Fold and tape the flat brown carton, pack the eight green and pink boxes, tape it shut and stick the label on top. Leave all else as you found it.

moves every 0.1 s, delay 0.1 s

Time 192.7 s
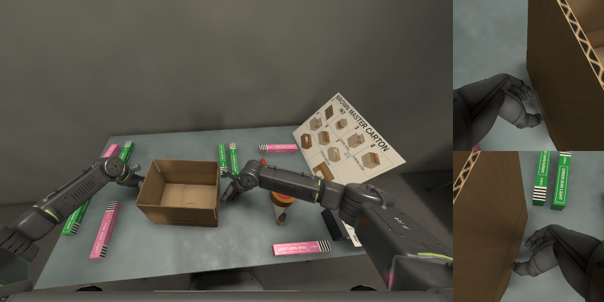C550 R502660321447568449512565575039t522514605i518566605m504565605r490566602l477568591e587597287 L425660325547569444505435424037t514486604i520439605m503434605r490433602l477432592e392593260 E500550

R511500499 L491499499i498496500
Rt495499500
hold
R501499499
hold
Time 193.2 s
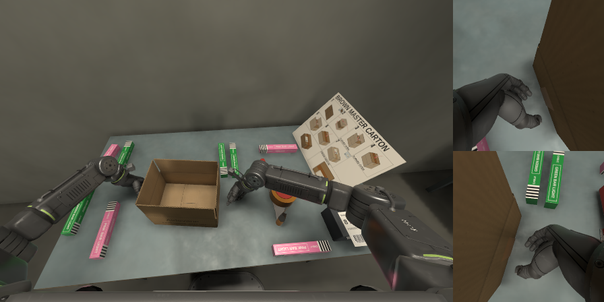C550 R506660320447568449512565575040t513513605i518566605m504565605r490566602l477568591e590596286 L422660325547569444504435424041t513487604i517435605m503434605r490433602l477432592e392592260 E500550

R501497499 L501498499
R502489499 L499492495
R505478499 L497484489
R514464499 L492475477
R524455499e526476499 L488471466
R536455499e534472494 L484474455
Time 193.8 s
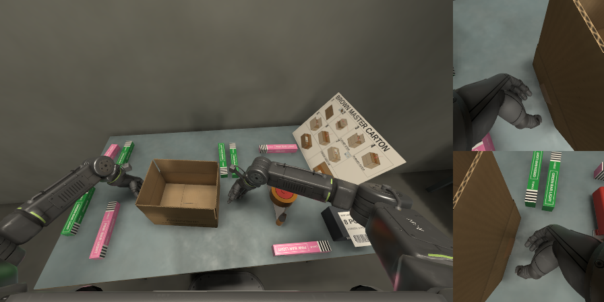C550 R508654320447569450512565575040t513513605i518565605m504565605r490566602l477568591e593593286 L420656321547569445505435424041t513487604i517435605m503434605r490433602l477432592e388589256 E500550

R543461499 L482480448
R542472499 L480487444
R534482499 L480491442
R520491499 L479493442
R509496500 L479493443
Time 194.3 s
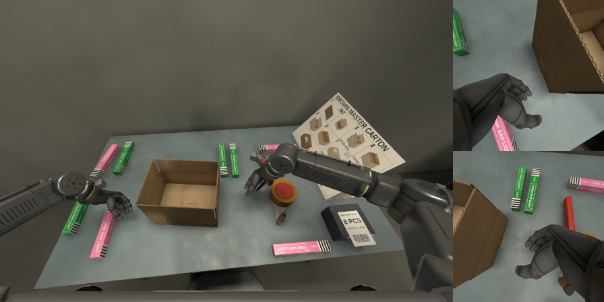C550 R524639321447569450512564575040t513513605i518565605m504565605r490566602l477568591e607583282 L412648300547569445505436424041t513487604i517435605m503434605r490433602l477432592e376568241 E500550

L479494445
L480494449e502446501
R501500499 L483495458e503463498
L488496468
L493497481
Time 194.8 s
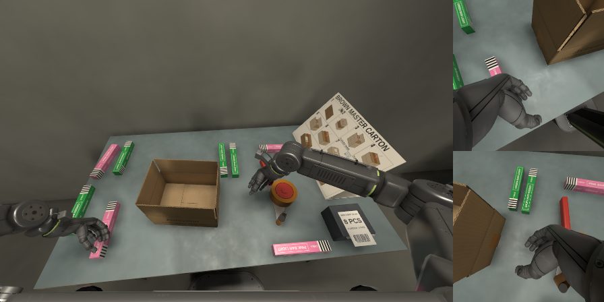C550 R526637321447568449512565575040t513513605i518565605m504565605r490566602l477568591e608582281 L403645277547569445505436424041t513487604i517435605m503434605r490433602l477432592e375540240 E500550

hold
hold
hold
hold
hold
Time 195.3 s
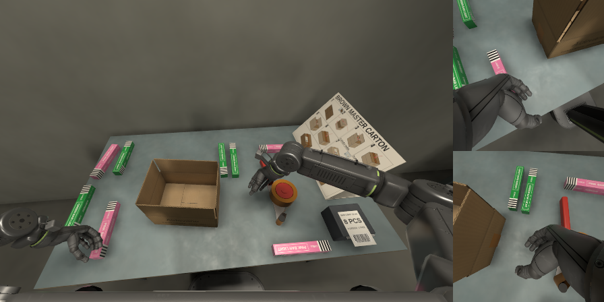C550 R526637321447568449512565575040t513513605i518565605m504565605r490566602l477568591e608582281 L402645273547569444505435424041t513487604i517435605m503434605r490433602l477432592e375537239 E500550

hold
hold
L502500498
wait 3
B500500499
B499504493
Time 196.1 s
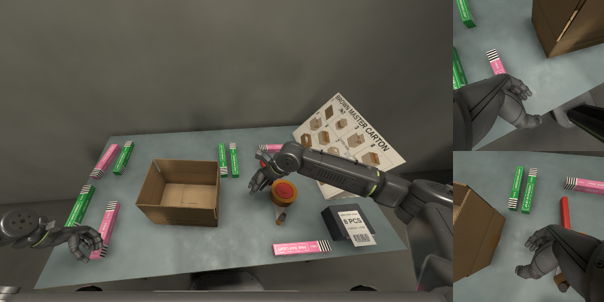C550 R526637321447568449512565575040t513513605i518565605m504565605r490566602l477568591e608582281 L402645272547569444504435424041t513487604i517435605m503434605r490433602l477432592e375538239 E500550

B497510480
B494516465
B493522452
B491528442
B490532435
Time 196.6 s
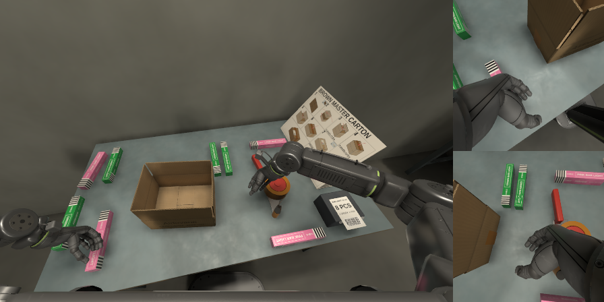C550 R526637321447568449512565575040t513513605i518565605m504565605r490566602l477568591e608582284 L402645272547569444505435424041t513487604i517435605m503434605r490433602l477432592e376537237 E500550

B490534430
B490535427
B490535428
B491533433
B492529440
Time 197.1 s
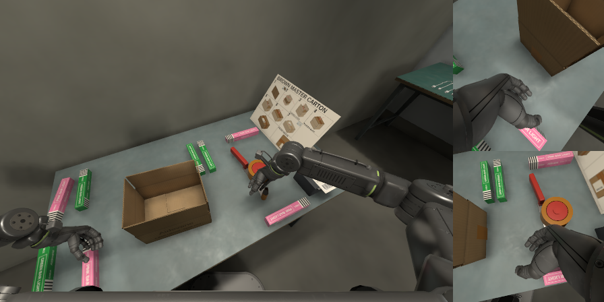C550 R526637321447568449512565575040t513513605i518565605m504565605r490566602l477568591e609582285 L402645273547569444504435424041t513487604i517435605m503434605r490433602l477432592e376538237 E500550

B493524449
B494518461
B496512475
B498505489
hold
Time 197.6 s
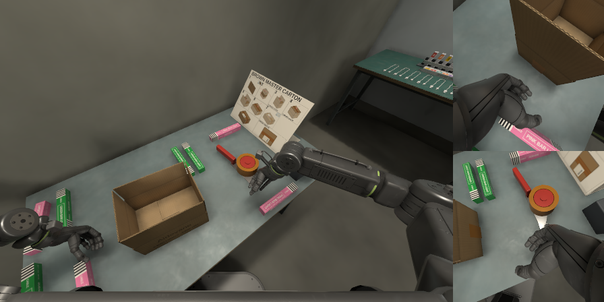C550 R527637321447568450512565575040t513513605i518565605m504565605r490566602l477568591e609582282 L402645273547568444504435424041t513487604i517435605m503434605r490433602l477432592e376537239 E500550

hold
hold
hold
hold
L497500504501497500500t500505500i500494500m500495500r500495500l500495500
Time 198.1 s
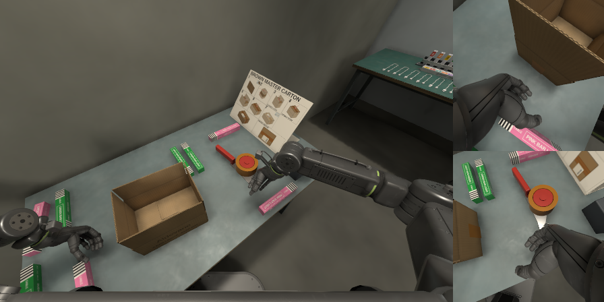C550 R526637321447568449512565575040t513513605i518565605m504565605r490566602l477568591e608582281 L402645272547569444504435424041t513487604i517435605m503434605r490433602l477432592e375538239 E500550

L494500511502492501500t500508500i500492500m500492500r500493500l501494500
L489501520503487502500
L484502527504482502500
L476501534505477503500t500501500l500498500
L469500538505472504500r500499500
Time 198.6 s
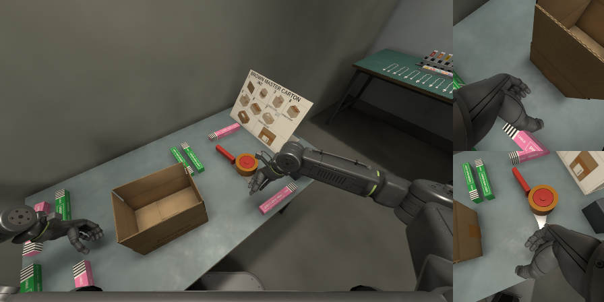C550 R526637321447568449512565575040t513513605i518565605m504565605r490566602l477568591e608582281 L397646281554571455519438424056t513495604i517427605m503426605r490427602l477426592e375539239 E500550

L462498539505470505500
L458497537505469506500
L455496534505468507500
L452496530505468508500
L449495526505468509500
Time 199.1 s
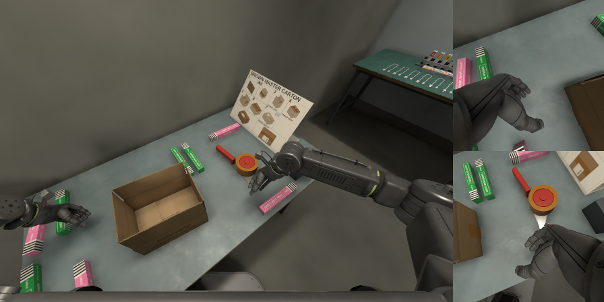C550 R526637321447568449512565575040t513513605i518565605m504565605r490566602l477568591e608582281 L380645298562578488556446437056t513495604i517427605m503426605r490426602l477426592e375542240 E500550

L447495522504469510500
L445495517503469511500e501500513
L445496512502469512500e501501515
L445498507501470513500e501504512
L446500504500471514500
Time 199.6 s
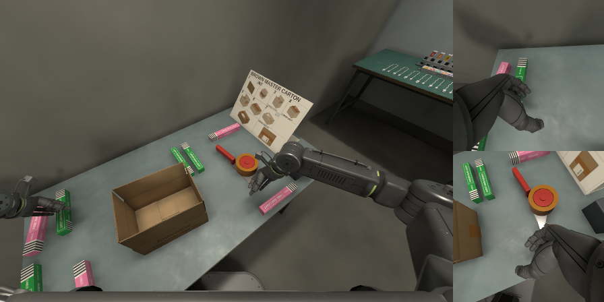C550 R526638321447568449512565575040t513513605i518565605m504565605r490566602l477568591e608582281 L356645308548586517586459469056t513495604i517427605m503426605r490426602l477426592e375544243 E500550

L448503499499472516500
L447505493498471517500
L448508485497471519500
L452513481496472519500
L463516481494476518500
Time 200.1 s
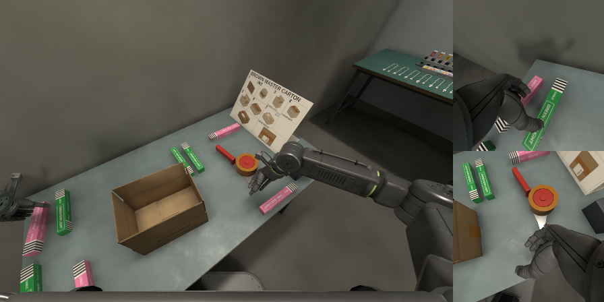C550 R526637321447568449512565575040t513513605i518565605m504565605r490566602l477568591e609582281 L331647306516594529598480510056t513495604i517427605m503426605r490426602l477426592e375560237 E500550

L473517484494480515500
L481514486495485513500
L487510488496489510500
L493505492
hold
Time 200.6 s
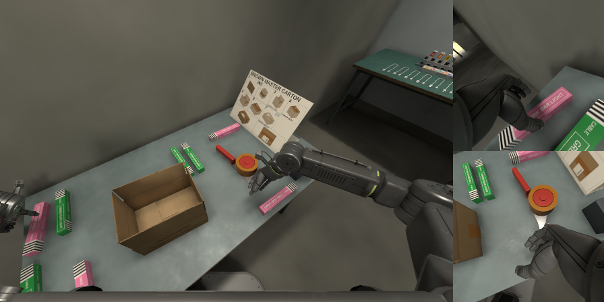C550 R526638321447568449512565575040t513513605i518565605m504565605r490566602l477568591e608582281 L320654300491597523594500535056t513495604i517427605m503426605r490426602l477426592e379578238 E500550

L500500498
hold
hold
L503507496
L504517493
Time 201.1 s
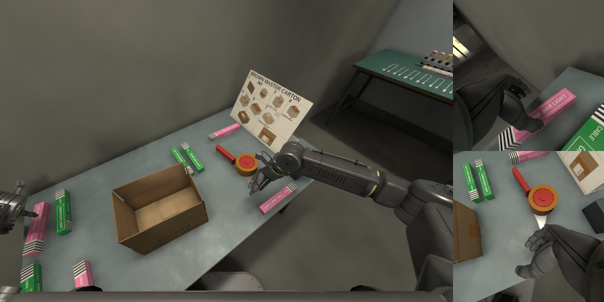C550 R526638321447568449512565575040t513513605i518565605m504565605r490566602l477568591e609582281 L319654299490597522593502536056t513495604i517427605m503426605r490426602l477426592e380579239 E500550

L504525493
L503528496
L502526499
L502522499
L501513499
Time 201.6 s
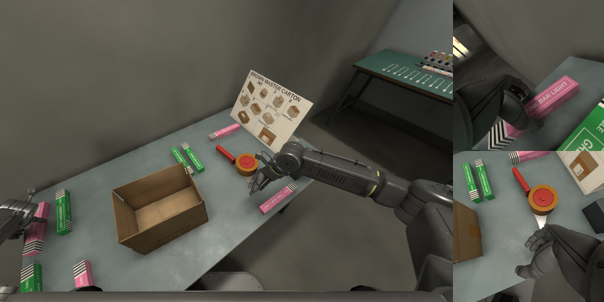C550 R526638321447568449512565575040t513513605i518565605m504565605r490566602l477568591e609582281 L320665298490597522593502536056t513495604i517427605m503426605r490426602l477426592e383586241 E500550

L501505499
hold
Lt500496500i500504500m500503500r500503500l499501500
Lt500494500i500506500m500505500r500505500l499503500
Li500506500m500505500r500505500l500503500
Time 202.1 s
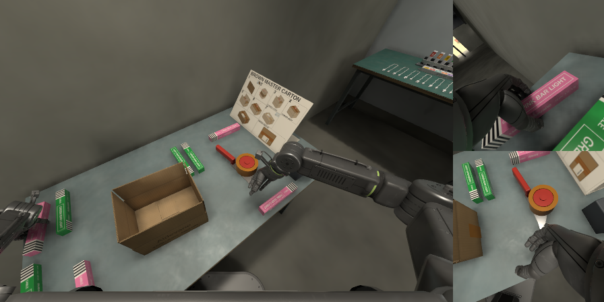C550 R526638321447568449512565575040t513513605i518565605m504565605r490566602l477568591e608582281 L320668298490597522593502536055t513494604i517428605m503427605r490426602l477427592e385589242 E500550

Lt500495500i500505500m500505500r500505500l500500499
Lt500496500i500505500m500505500r500505500l499498498
Lt500496500i500505500m500505500r500505500l499497498
Lt500496500i500504500m500505500r500505500l499494498
Lt500496500i500504500m500505500r500505500l500494499
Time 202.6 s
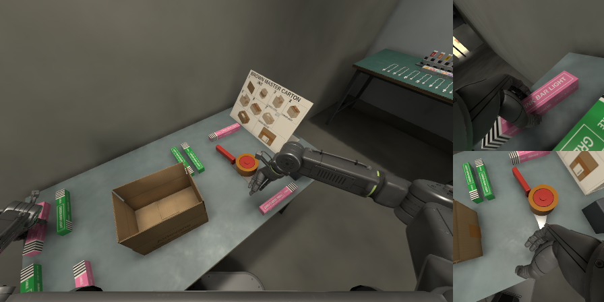C550 R526638321447568449512565575040t513513605i518565605m504565605r490566602l477568591e608582281 L320668298490597522593502536037t513486604i517437605m503436605r490436602l477430592e385589242 E500550

Lt500496500i500504500m500505500r500505500
Lt500496500i500504500m500505500r500505500
Lt500501500i500499500m500505500r500505500
Lt500499500i501500500m501500500r500505500l500501500
Lt500493499i500503500m500500499
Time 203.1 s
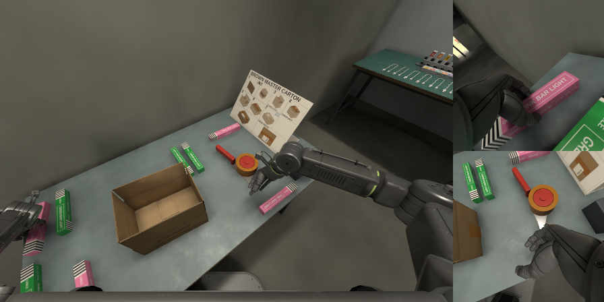C550 R526638321447568449512565575040t513513605i518565605m504565605r490566602l477568591e608582281 L320668298490597522593502536031t513485605i517440605m503442606r490443602l477425591e385589242 E500550

Lt501486497i500506499m500501499r500501500l500502501
Lt501485497i499507499m500503499r500503499
Lt500487497
Lt500487497i500508498m500504499r500504499l500499500
hold
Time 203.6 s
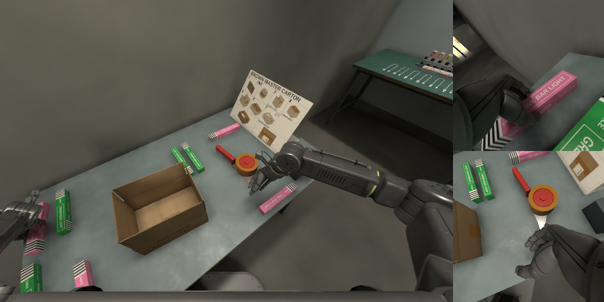C550 R526638321447568449512565575040t513513605i518565605m504565605r490566602l477568591e608582281 L320668298490597522593502536029t513482604i517441605m503442605r489444602l477427592e385589242 E500550

hold
L500489499
L500478499
L500464499
L501455498
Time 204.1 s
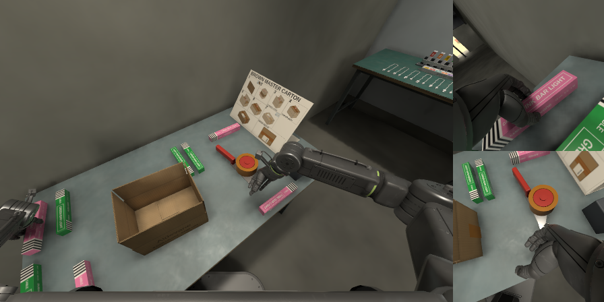C550 R526638321447568449512565575040t513513605i518565605m504565605r490566602l477568591e609582281 L320664298490597522593502536028t513483604i518441605m503442605r489444602l477425592e384587241 E500550

L502457499
L502465499
L502479500
hold
hold
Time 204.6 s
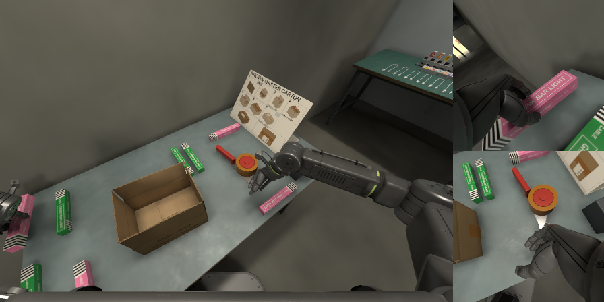C550 R526638321447568449512565575040t513513605i518565605m504565605r490566602l477568591e608582281 L320649298489597522593502536028t513483604i518441605m503442605r489444602l477425592e378574236 E500550

Lt499487497
hold
hold
B500494504
B499484511
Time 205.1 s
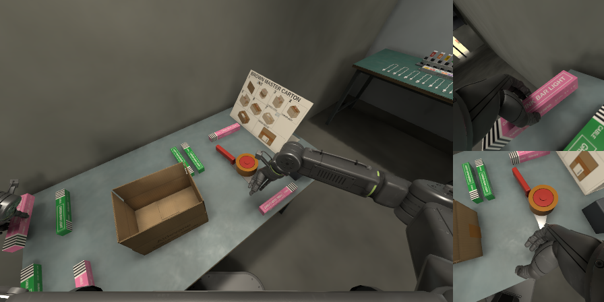C550 R526638321447568449512565575040t513513605i518565605m504565605r490566602l477568591e609582281 L320649298490597522593502536028t513483604i518441605m503442605r489444602l477425592e378573236 E500550

B499473519
B499464526
B499455533
B499447538
B499441542
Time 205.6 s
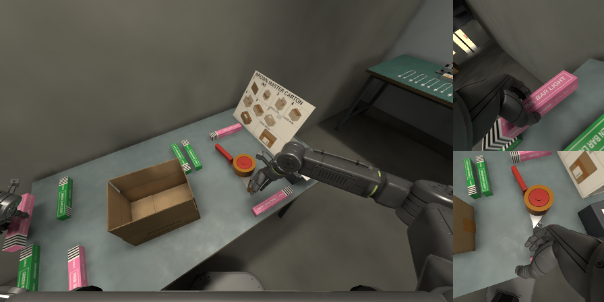C550 R527638321447568449512565575040t513513605i518565605m504565605r490566602l477568591e608582279 L321649298490597522593502536028t513483604i518441605m503442605r489444602l477425592e375573238 E500550

B499437545
L501498499 B500435547
B500434547
B499435546
B499439544
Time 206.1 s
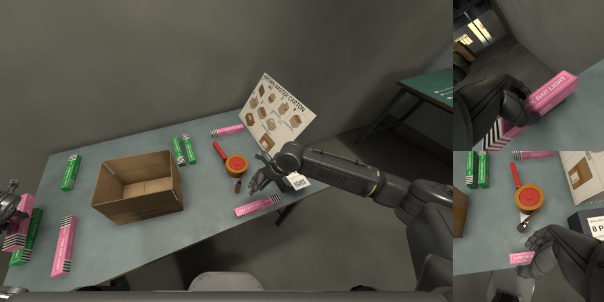C550 R526638321447568449512565575040t513513605i518565605m504565605r490566602l477568591e606582280 L320649298490597522593502536028t513483604i518441605m503442605r489444602l477425592e374573239 E500550

B500445540
B499451535
B499459530
B499469523
Lt498487497 B499479515
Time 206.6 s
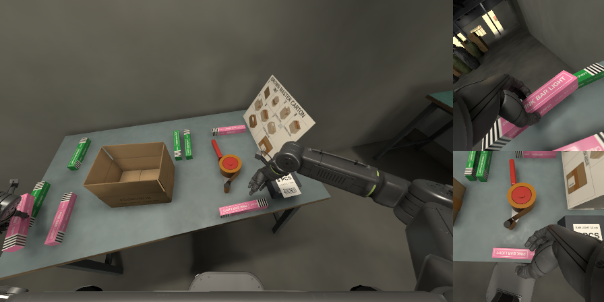C550 R526638321447568449512565575040t513513605i518565605m504565605r490566602l477568591e606582280 L320649298489597522593502536028t513483604i518441605m503442605r489444602l477425592e375574237 E500550

B499490507
hold
hold
hold
hold
